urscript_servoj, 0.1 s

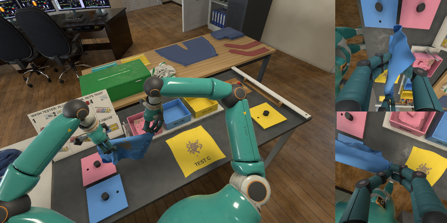R joints 154 55 -81 92 124 -94 141, 458 -25 269, 7 14 -99, 38 -92 -11, 0, tips 0 -7 144, 12 6 145, -12 7 146. L joints 156 75 -88 97 -51 99 60, 456 164 269, 0 -14 -99, 100 2 0, 0, tips 0 7 144, 12 -6 146, -12 -5 146. Torso joints 336. Base. Camera -13 68 850, 66 -24 -71, -42 -90 -9
servoj([2.6844, 0.9636, -1.4151, 1.6001, 2.1686, -1.6400, 2.4694]) # right
rq_move(255) # right
set_thumb([0.000, -0.007, 0.144]) # right
set_index([0.012, 0.006, 0.145]) # right
set_middle([-0.012, 0.007, 0.146]) # right
servoj([2.7163, 1.3078, -1.5381, 1.6942, -0.8923, 1.7354, 1.0526]) # left
rq_move(255) # left
set_thumb([0.000, 0.007, 0.144]) # left
set_index([0.012, -0.006, 0.146]) # left
set_middle([-0.012, -0.005, 0.146]) # left
set_torso([0.336])
set_base([0.000, 0.000, 0.0000])

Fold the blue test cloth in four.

servoj([2.6670, 0.9657, -1.4185, 1.5579, 2.1522, -1.6544, 2.4236]) # right
set_thumb([0.000, 0.000, 0.141]) # right
set_index([0.012, 0.002, 0.143]) # right
set_middle([-0.012, 0.001, 0.143]) # right
servoj([2.7001, 1.2640, -1.5393, 1.6359, -0.9071, 1.7347, 1.0324]) # left
set_thumb([0.000, 0.001, 0.141]) # left
set_index([0.012, 0.000, 0.143]) # left
set_middle([-0.012, 0.000, 0.143]) # left
